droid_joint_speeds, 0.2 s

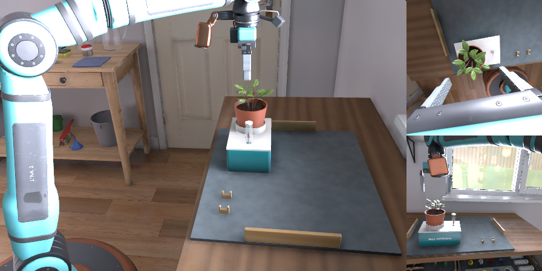R joints -46 6 82 0 92 -149, 520 472 283, -1 0 -100, 26 -97 0, 110. Camera 779 -525 633, -33 81 -48, 94 35 -6

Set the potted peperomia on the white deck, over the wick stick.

[0.00, -0.18, 0.10, 0.00, 0.08, 0.00, 0.00]
